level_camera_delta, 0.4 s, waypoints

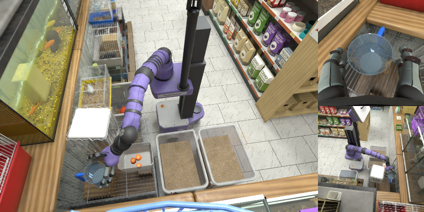R -305 848 214, -64 64 -43, -56 0 83, 126, tips 18 -74 147, 18 74 147, -18 74 146, -18 -74 147. Camera 1828, -2 83 56, 100 2 0

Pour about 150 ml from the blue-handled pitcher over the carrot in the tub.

R496519499t500501500i500500500m500500500r500500500
